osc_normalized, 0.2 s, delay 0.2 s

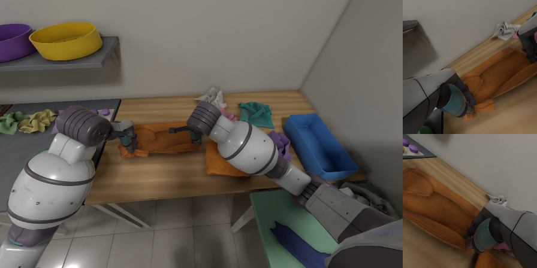R 608 -97 47, -11 2 -99, 99 -13 -11, 0, tips 20 50 154, 31 64 155, 5 61 154. L 611 166 91, -10 2 -100, -99 14 10, 0, tips 20 -51 154, 32 -65 155, 3 -62 155. Base. Head -14 51. Camera 198 -18 617, 61 -15 -78, -24 -97 0

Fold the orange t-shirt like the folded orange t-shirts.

[0.035, -0.003, -0.001, -0.004, 0.040, -0.001, 1.00, 0.000, 0.000, 0.000, 0.000, 0.000, 0.000, 0.000, 0.000, 0.000, 0.162, -0.025, 0.019, 0.005, 0.025, 0.000, 1.00, 0.000, 0.000, 0.000, 0.000, 0.000, 0.000, 0.000, 0.000, 0.000, 0.000, 0.000, 0.000, 0.000, 0.000]
